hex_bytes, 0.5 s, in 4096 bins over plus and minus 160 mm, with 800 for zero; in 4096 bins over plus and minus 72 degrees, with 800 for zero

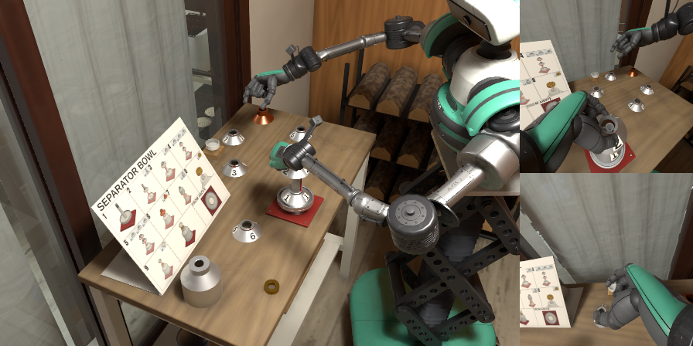R -29 812 1362, -45 64 -62, -81 1 59, 34, tips 15 13 124, 15 80 125, 6 44 74, -10 40 66, -21 39 60. L 89 860 1116, 40 79 47, 77 -1 -64, 24, tips 15 -20 125, 15 -74 125, 6 -44 66, -10 -42 58, -22 -40 53. Base. Camera 1846, -1 63 78, 100 2 0

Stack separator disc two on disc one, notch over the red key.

800800800800800800A6D80080080080080080080080080080080080080080080071680799A80580483AE8B800800800800800800800800800800800800800800800800800800
